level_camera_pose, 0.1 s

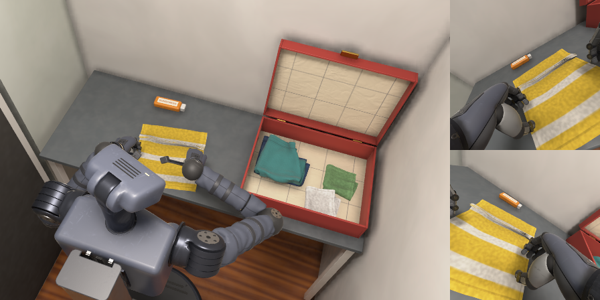R -45 1414 848, -14 99 9, 21 -6 98, 35, tips 15 22 124, 21 72 125, 4 72 125, -13 73 121, -28 75 109. L -253 1414 885, 17 98 3, -20 6 -98, 35, tips 15 -22 125, 21 -72 125, 4 -72 125, -13 -73 122, -28 -74 109. Base. Camera 1484, 6 83 55, 100 -7 0
R489854462486599509521494598035t500500500i500500500m500500500r500500500l500500500 L437854471517598503480506402035t500500500i500500500m500500500r500500500l500500500 B500500500

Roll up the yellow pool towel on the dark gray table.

R488854455484598508520496598035i500499500 L436854464518598501480505402036
